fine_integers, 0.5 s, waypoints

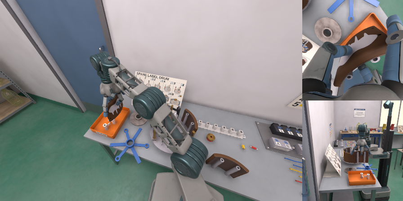R 400 523 257, -1 -1 -100, 6 100 -1, 10, tips 0 -14 157, 98 0 156, 0 15 157, -97 0 156. Base. Camera 18 186 740, 68 20 -71, 28 -96 0
39974,52304,25716,-948,-31339,130,976,0,-1393,15677,9780,0,15619,0,1484,15651,-9717,0,15602,0,0,0

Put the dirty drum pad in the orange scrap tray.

41106,56073,15944,3534,-31247,-49,0,0,-439,15218,9725,0,15567,0,-261,14598,-9675,0,15621,-3,6,-3
